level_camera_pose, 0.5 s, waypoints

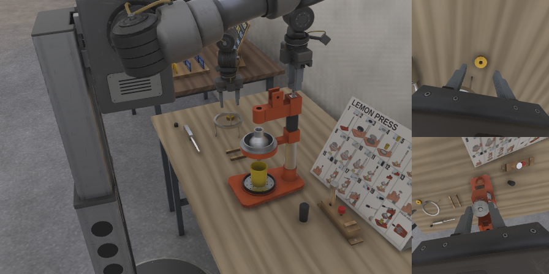R 230 598 1190, 0 100 0, 31 0 -95, 34. L 43 896 1633, 0 100 0, 98 0 22, 58. Base. Camera 973, -4 54 84, 100 6 0
R557650548500600500531500405034 L511724658500600500598500522058 B500500500

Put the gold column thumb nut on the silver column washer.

R557655548500600500531500405000 L511733658500600500598500522058
